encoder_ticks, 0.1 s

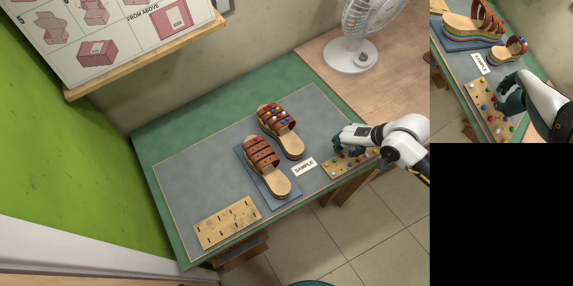R joints 9 43 94 54 -67 -17, 478 -429 63, 0 0 -100, 95 32 0, 20, tips 15 29 124, 23 64 126, 6 64 125, -10 40 66, -22 39 59. Torso joints 451. Base. Camera 338 22 896, 47 -16 -87, -58 -79 -17
2150,2538,3122,2657,1290,1858,20,15,29,124,23,64,126,6,64,125,-10,40,66,-22,39,59,451,0,0,2048

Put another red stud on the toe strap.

2150,2534,3117,2654,1293,1853,20,15,29,125,24,64,126,6,64,125,-10,40,66,-22,39,59,451,0,0,2048
